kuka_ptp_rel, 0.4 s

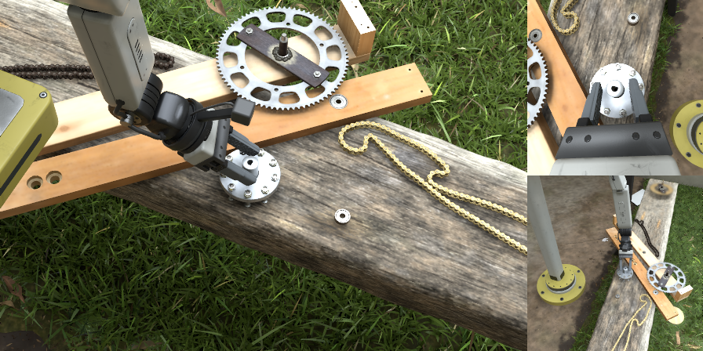R joints -7 123 46 89 -47 165, 492 -91 503, 23 -70 -67, -95 -32 0, 36. Camera -75 -325 1468, 49 18 -85, 40 -92 4

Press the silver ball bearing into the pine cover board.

PTP_REL {A1 0.76, A2 -2.04, A3 3.14, A4 -1.71, A5 0.09, A6 1.56}
GRIP(42.0)
